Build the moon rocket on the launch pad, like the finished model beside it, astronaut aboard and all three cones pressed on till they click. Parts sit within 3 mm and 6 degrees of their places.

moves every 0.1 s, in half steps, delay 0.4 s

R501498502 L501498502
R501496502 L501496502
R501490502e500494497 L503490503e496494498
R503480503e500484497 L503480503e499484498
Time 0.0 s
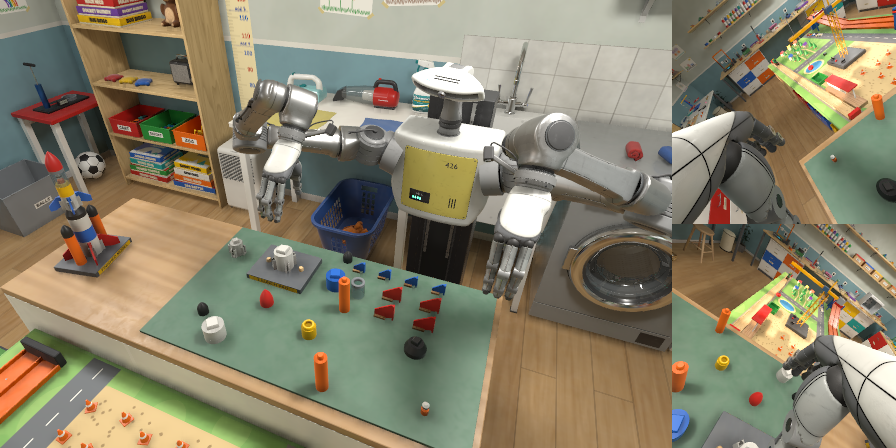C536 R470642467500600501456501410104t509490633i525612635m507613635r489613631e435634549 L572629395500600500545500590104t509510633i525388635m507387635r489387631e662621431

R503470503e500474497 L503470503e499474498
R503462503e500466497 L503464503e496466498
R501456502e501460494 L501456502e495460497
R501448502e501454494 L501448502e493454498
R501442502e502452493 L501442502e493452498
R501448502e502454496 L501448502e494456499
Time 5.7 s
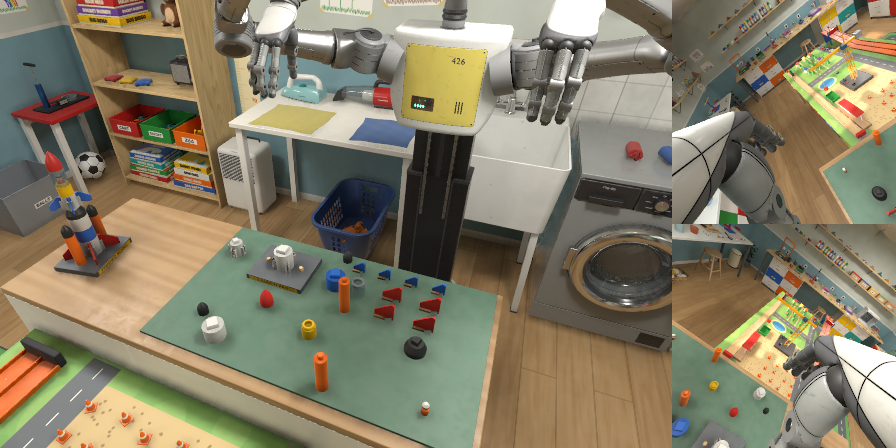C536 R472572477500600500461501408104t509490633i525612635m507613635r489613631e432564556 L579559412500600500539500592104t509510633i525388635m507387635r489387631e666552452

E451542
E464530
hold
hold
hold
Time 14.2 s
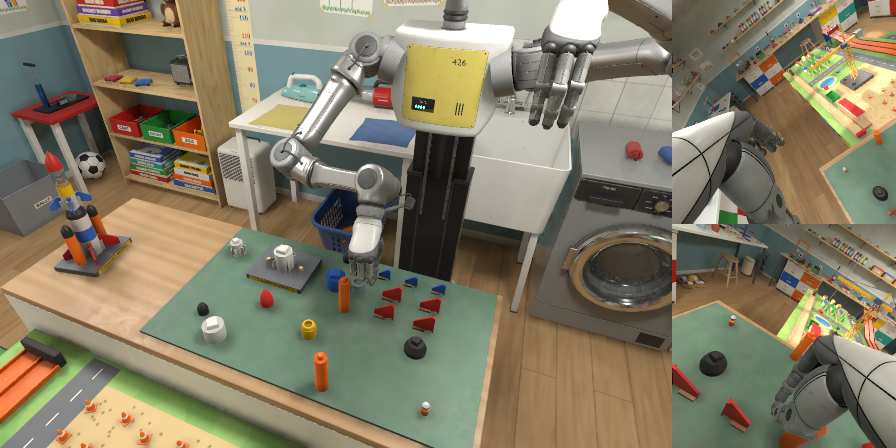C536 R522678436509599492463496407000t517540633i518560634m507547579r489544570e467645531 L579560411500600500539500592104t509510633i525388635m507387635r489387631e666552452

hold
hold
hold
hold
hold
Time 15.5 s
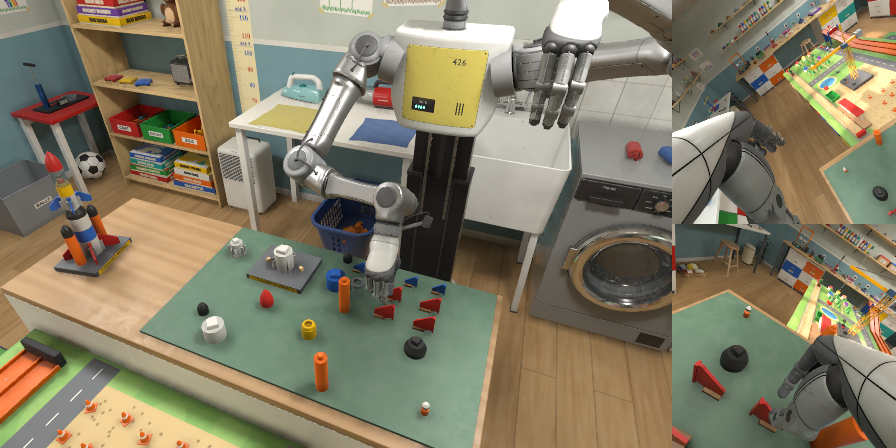C536 R530687433508600497461500408006t516534634i517566635m507547581r489544571e477648526 L579560411500600500539500592104t509510633i525388635m507387635r489387631e666552452

R497524503500498500500
R499538501
R500540503
R500530503t500502500i500499500
R500522503t501505500i501496500
R499514501
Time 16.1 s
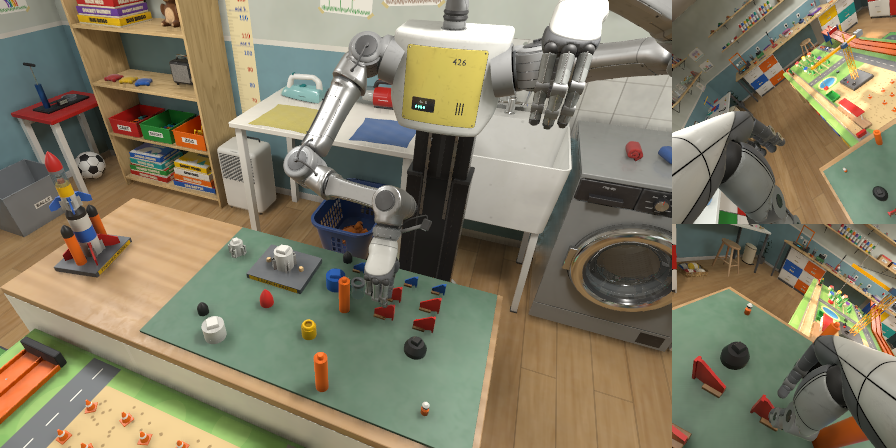C536 R529691434508600497461500408006t516534634i517566635m507547581r489544571e477649526 L579560411500600500539500592104t509510633i525388635m507387635r489387631e666552452

R497506503t501504500i501495500
Rt501504500i500496500
Ri500496500
Rt500504500i500495500
Rt500501500i500498500
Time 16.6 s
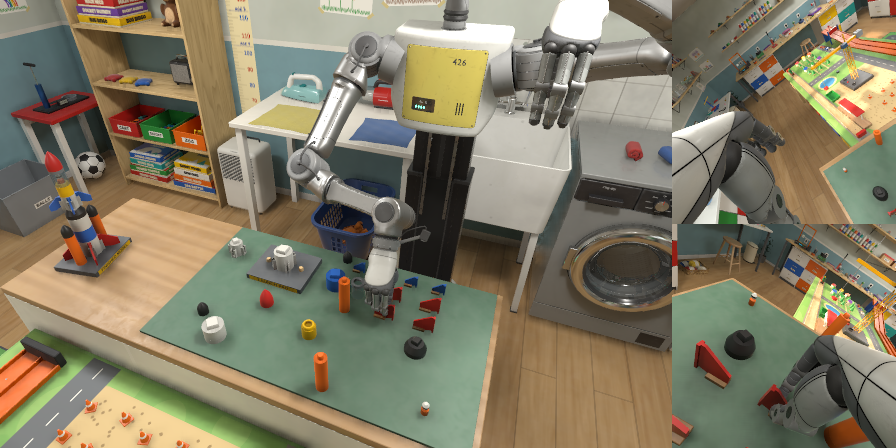C536 R529698433508600497461500408000t517539634i518563635m507547581r489544571e479652528 L579560411500600500539500592104t509510633i525388635m507387635r489387631e666552452

Rt500505498i501495498m500500499r500500499
Rt501509497i502491496m500500496r500500497
Rt501511496i502489496
Rt501510496m500500496r500500497
R500498503t501511496m500500497r500500497
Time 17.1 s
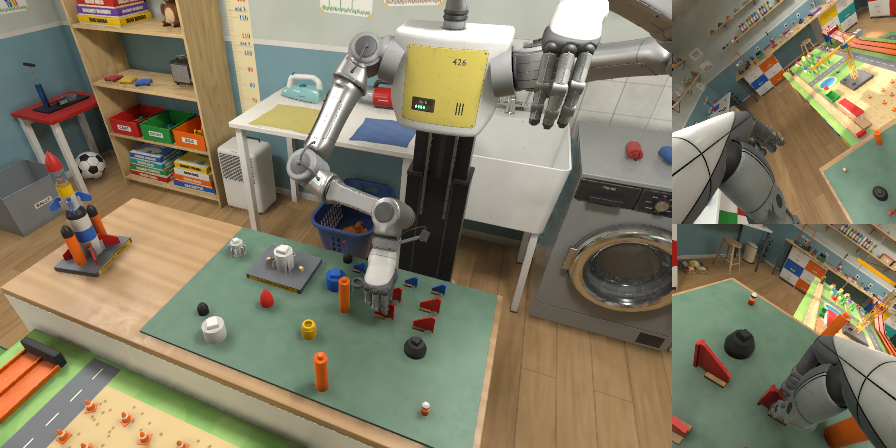C536 R529698433508600497461500408000t517541635i517559636m507547581r489544571e479652528 L579560411500600500539500592104t509510633i525388635m507387635r489387631e666552452

R500496503t501510497i502489496m500500497r500500497
R500484503t501510497m500500497r500501497
R499468501500498500500e490484490
R499448501500484500500t500510497m500500497r500501497e471468487
R499430501500466500500t501510497m500500497r500501497e454452487
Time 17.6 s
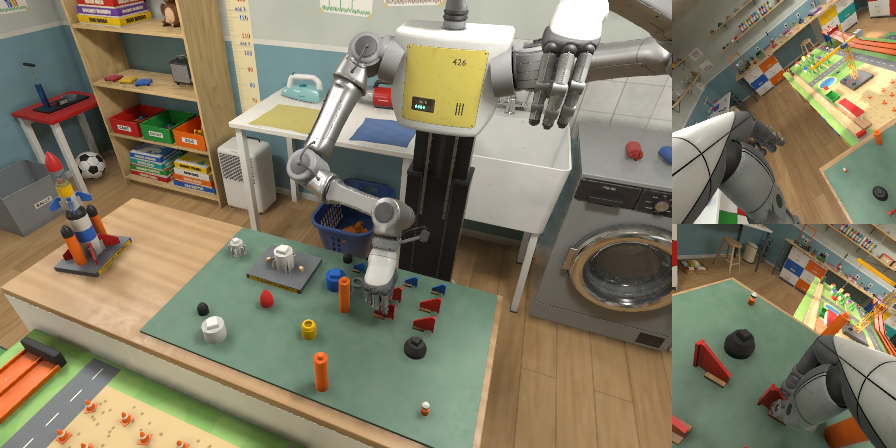C536 R529698433508600497461500408000t517543634i518558636m507547575r489544566e479652528 L579560411500600500539500592104t509510633i525388635m506387635r489387631e666552452

R496418504500452500500e442440489
R492414506500442500500t501510497m500501498r500501498e435428491
R483416509500438500500
R472420512501438499500
R457432523501438499500t501510496m500501499
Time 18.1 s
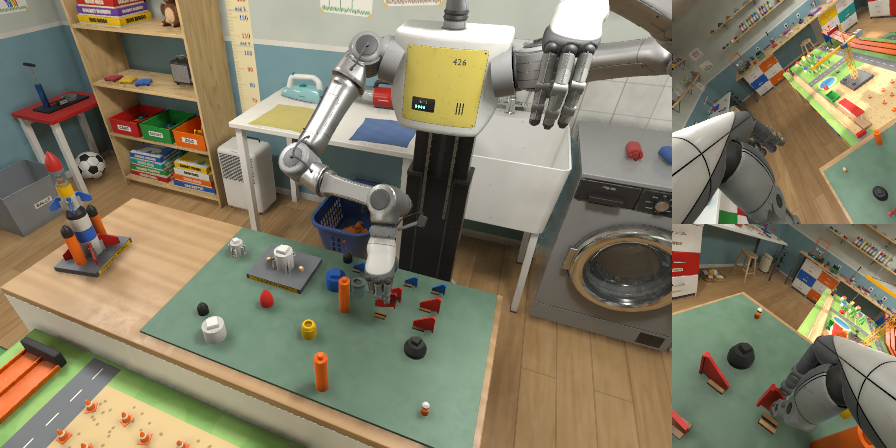C536 R529686433508600498476500403000t517543634i518558636m507547570r489546562e473647527 L579560411500600500539500592104t509510633i525388635m507387635r489387631e666551452

R443446529500438497500
R430464533500436497500
R423482535501438499500
R422494537501438499500
R422504537501438499500
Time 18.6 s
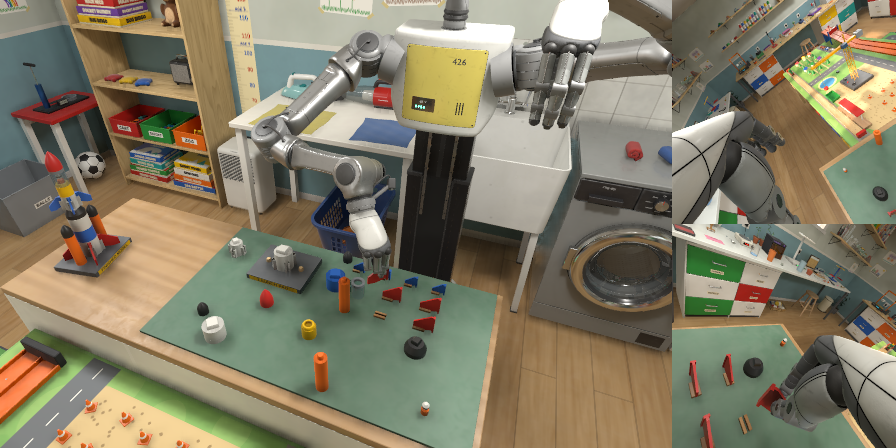C536 R522668437507600502529500404000t517543634i518558636m507549568r489546560e456627527 L579560411500600500539500592104t509510633i525388635m506387635r489387631e666551452

R422508537500438500500
R423508535500438500500
R425508536503438500500
R425508539503438500500
R425512539503438500500
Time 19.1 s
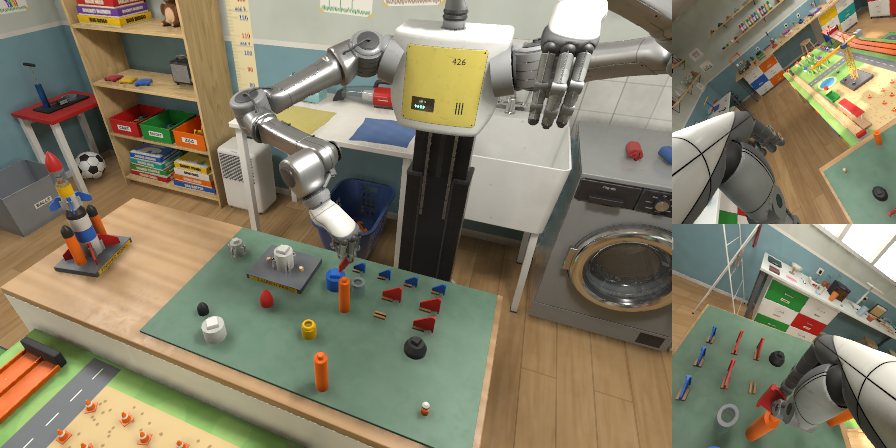C536 R503665445506600506575500434000t517543634i518558636m507549568r489546560e442610536 L579560411500600500539500592104t509510633i525388635m507387635r489387631e666551452

R425516539501436501500
R431522539501436501500
R433532539501438501500
R442546539503438500500
R452556537503442500500
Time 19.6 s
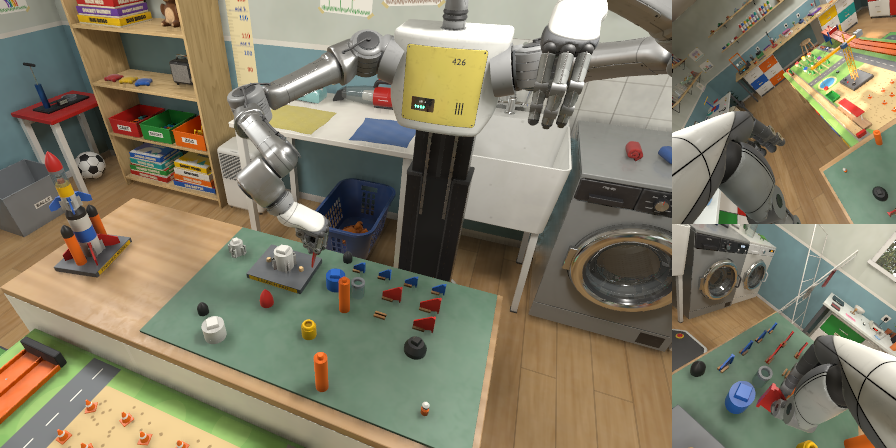C536 R484668455502600508598500482000t517543634i518558636m507549568r489546560e440607537 L579560411500600500539500592104t509510633i525388635m507387635r489387631e666551452

R468554531501460501500
R482546522
R493528513
R499510507501498501500
hold
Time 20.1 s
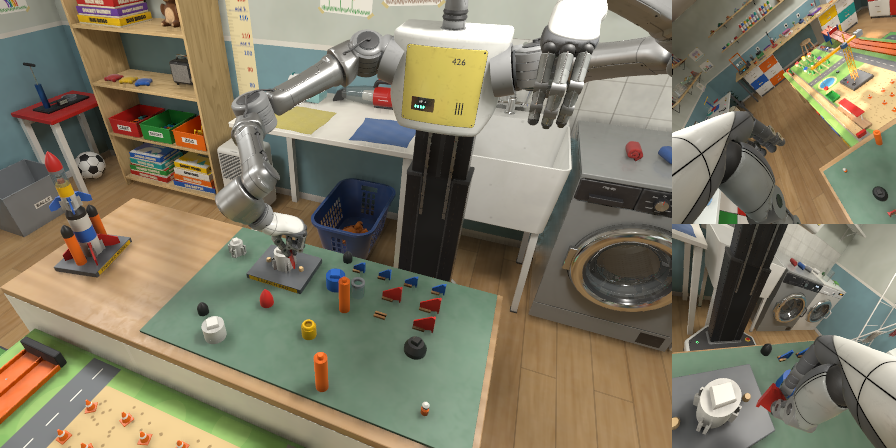C536 R469678463498600507594499534000t517543634i518558636m507549568r489546560e444610532 L579560411500600500539500592104t509510633i525388635m507387635r489387631e666551452

hold
hold
hold
hold
hold
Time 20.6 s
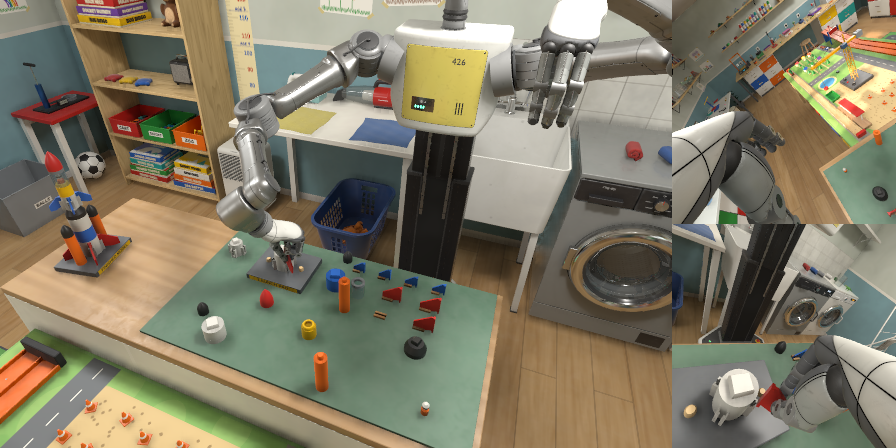C536 R467683465497600508592499538000t517543634i518558636m507549568r489546560e445613532 L579560411500600500539500592104t509510633i525388635m506387635r489387631e666551452

R503498503
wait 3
R499498504500506497500
R496500507503510494500
R493502510504512493500
R493504507504510493500e504502496
R496504504e505502491
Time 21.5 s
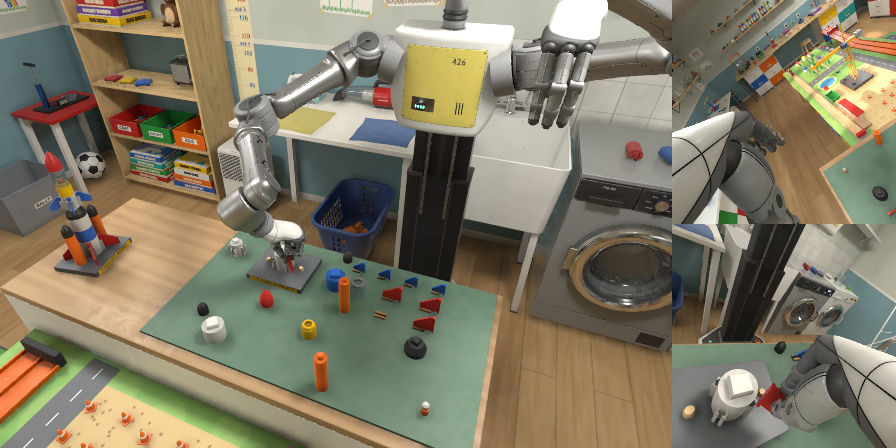C536 R467683465497600508592500538000t517543634i518558636m507549568r489546560e445613532 L579560411500600500539500592104t509510633i525388635m507387635r489387631e666551452

R500506503500502497500e505502491
R503508503
R501510501
R501516501
R502522504
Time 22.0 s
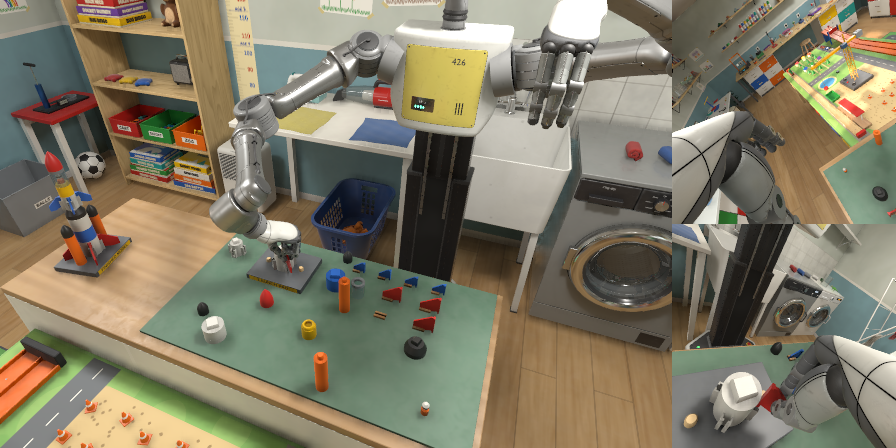C536 R466684466503599510595494531000t517543634i518558636m507549568r489546560e445614533 L579560411500600500539500592104t509510633i525388635m507387635r489387631e666551452

R502524504
R500524503
R500520503
R501514501499500501500
R501506501
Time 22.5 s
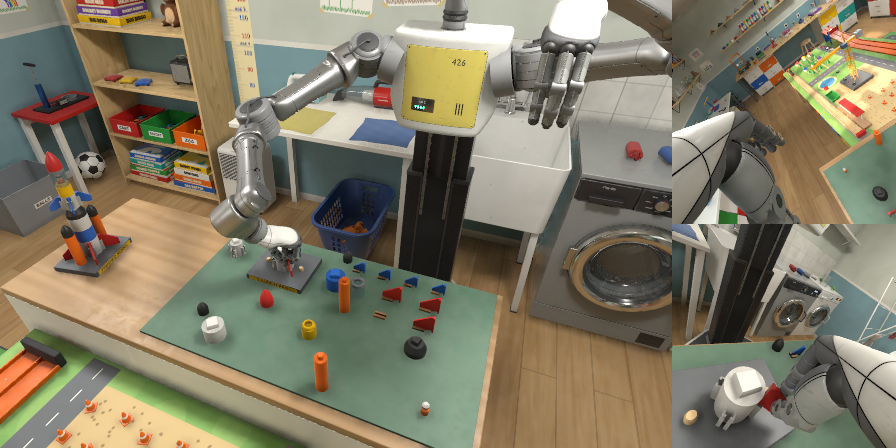C536 R466688466504599510595493530000t517543634i518558636m507549568r489546560e446616533 L579560411500600500539500592104t509510633i525388635m507387635r489387631e666552452

hold
hold
R502498504t502507498i501491497
Rt501502499i500497499
Rt500499500i500501500
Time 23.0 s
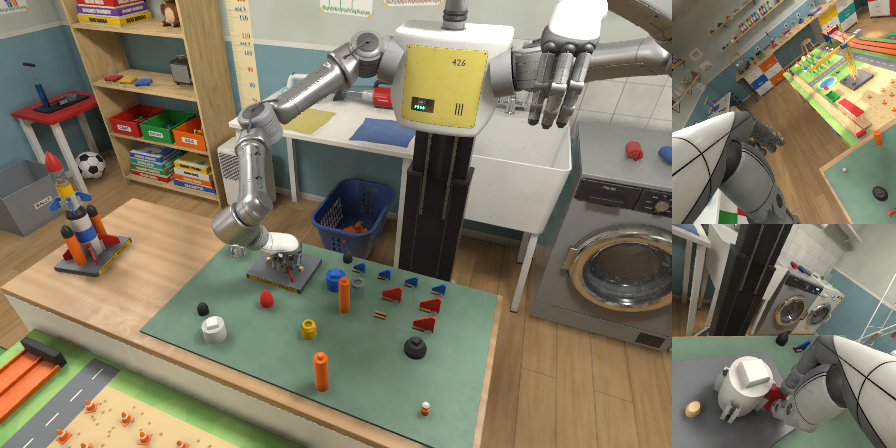C536 R466693466503599510595494530000t517543634i518558636m507549568r489546560e447618532 L579560411500600500539500592104t509510633i525388635m507387635r489387631e666552452

hold
Ri500501500
Rt500499500i500501500
Rt500497500i500503500
Rt499495500i499504500
